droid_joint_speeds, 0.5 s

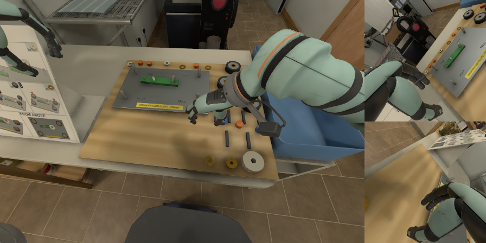R joints 81 48 -43 127 110 -93 33, 416 -15 83, 7 -4 -100, 9 100 -3, 45, tips 13 11 104, 18 68 106, 3 68 105. L joints 106 115 -51 131 134 -92 66, 418 298 243, 0 0 -100, -98 17 0, 42, tips 12 -12 104, 17 -66 105, 3 -67 105. Torso joints 126. Base. Head 7 42. Camera 223 12 393, 51 9 -85, 12 -99 -4

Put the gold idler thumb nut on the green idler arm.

[-0.33, 0.26, 0.25, 0.20, 1.00, -0.24, -1.17, 0.44, 0.000, 0.000, 0.000, 0.000, 0.000, 0.000, 0.000, 0.000, 0.000, 0.00, 0.00, 0.00, 0.00, 0.00, 0.00, 0.00, 0.47, 0.000, 0.000, 0.000, 0.000, 0.000, 0.000, 0.000, 0.000, 0.000, -0.001, 0.000, 0.000, 0.000, 0.00, 0.00]
